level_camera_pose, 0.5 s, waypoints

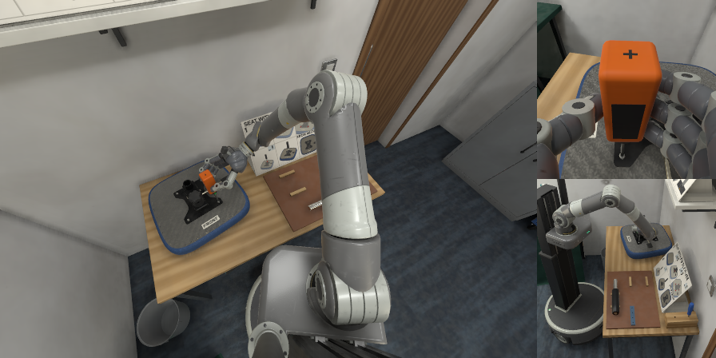R -227 690 426, -74 43 -52, -57 2 82, 36, tips 0 -30 175, 30 28 178, 0 29 178, -30 29 178. Base. Head 5 57. Camera 932, 0 84 54, 100 0 0
R443672356426543448443502582036t500500500i500500500m500500500r500500500 B500500500 E500500

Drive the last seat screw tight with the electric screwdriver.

R444675356426543448443501582021t500528490i500483495m500484495r500483495
